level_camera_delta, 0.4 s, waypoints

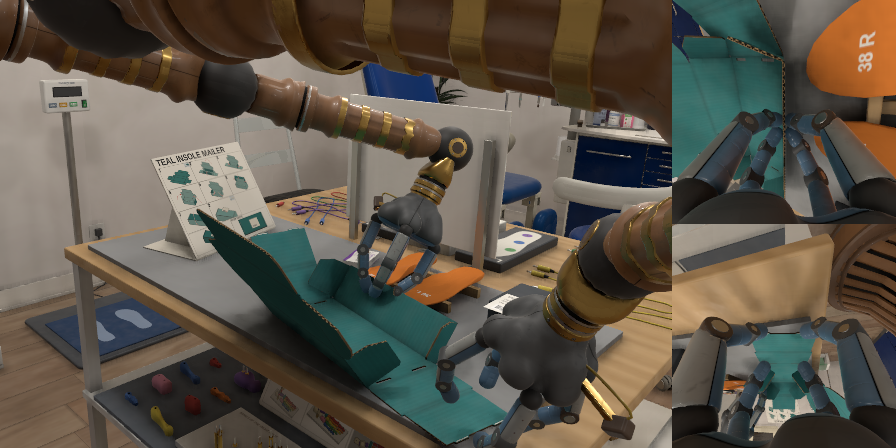R 201 433 664, -28 87 42, -93 -35 12, 71, tips 0 -45 179, 44 0 179, 0 45 179, -44 0 179. L 85 425 1015, -45 84 -29, 11 38 92, 12, tips 0 15 179, 15 0 180, 0 -16 179, -16 0 179. Base. Camera 1308, 1 29 96, 100 -3 0

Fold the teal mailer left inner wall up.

R500503500500500500501t500500500i500500500m500501500r500500500 L500499500500500500488t500486492i477500487m500522487r521500487 B500500500
